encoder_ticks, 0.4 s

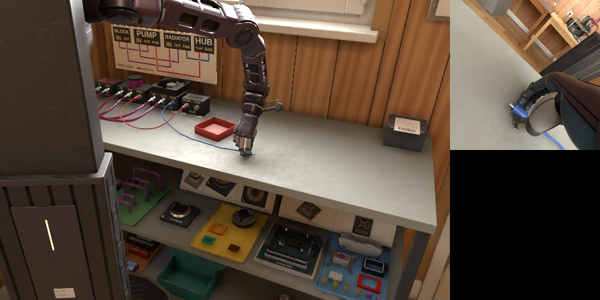R joints 61 69 -126 60 -53 69 3, 216 -490 12, 0 0 -100, -87 49 1, 17, tips 13 25 104, 20 54 105, 5 55 105, -8 34 55, -18 33 50. Torso joints 734. Base. Camera -840 -321 592, 88 -8 -48, -8 -100 2
2737,2828,618,2727,1440,2833,2082,17,13,25,104,20,54,105,5,55,105,-8,34,55,-18,33,50,734,0,0,2048

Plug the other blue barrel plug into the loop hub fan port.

2731,2822,620,2716,1445,2831,2075,0,13,31,105,20,45,106,5,48,105,-8,34,55,-18,33,49,733,0,0,2048
